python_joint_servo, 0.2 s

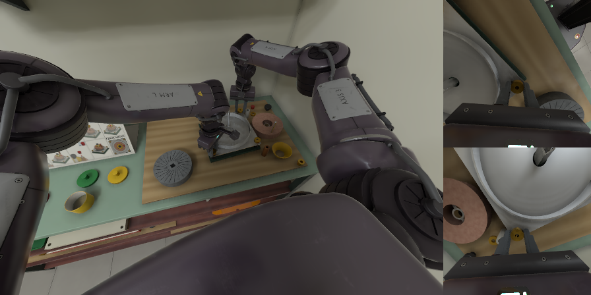R joints 98 34 -116 48 -78 19 137, 618 -373 936, 0 0 -100, 53 85 0, 28. L joints 110 -19 -120 72 -60 29 -141, 446 -147 936, 0 0 -100, -57 82 0, 26. Torso joints 740. Base. Head -25 54. Camera 123 -34 1441, 52 -25 -82, -43 -90 0
right.servo_j([1.715, 0.597, -2.032, 0.843, -1.357, 0.335, 2.383])
right.gripper.move(0.028)
left.servo_j([1.925, -0.336, -2.092, 1.258, -1.046, 0.500, -2.467])
left.gripper.move(0.026)
torso.move(0.740)
base.move(0.000, 0.000, 0.000)
head.move(-0.441, 0.951)

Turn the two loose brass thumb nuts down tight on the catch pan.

right.servo_j([1.695, 0.603, -1.978, 0.829, -1.385, 0.298, 2.602])
right.gripper.move(0.039)
left.servo_j([1.936, -0.340, -2.101, 1.263, -1.033, 0.511, -2.699])
left.gripper.move(0.038)
